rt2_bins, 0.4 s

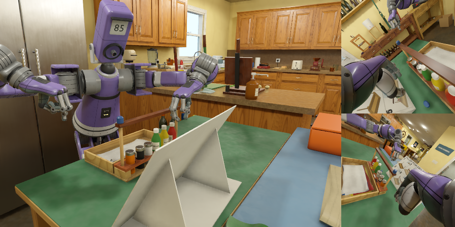R 498 -276 235, 5 21 -98, 48 85 21, 0, tips 21 44 80, 17 48 125, 6 44 75, -10 41 66. L 579 106 199, 2 -7 -100, -17 98 -7, 34, tips 15 -22 125, 24 -71 125, 6 -72 125, -10 -40 66. Base. Camera 1218 -372 424, -80 54 -26, 56 83 1

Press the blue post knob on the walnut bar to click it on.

0 143 175 136 149 123 121 255 128 128 128 128 128 128 128 128 128 128 128 128 120 145 81 128 129 111 165 128 128 128 128 128 128 128 128 128 128 128 128 128 128 128
